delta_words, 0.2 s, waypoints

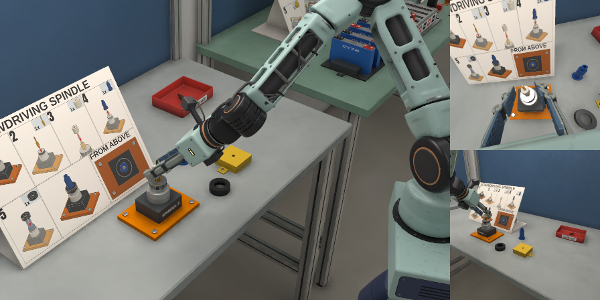R -119 834 1077, -63 71 31, 45 1 89, 50. Camera 977, 2 59 81, 100 -3 0

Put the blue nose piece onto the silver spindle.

R right 1 up 1
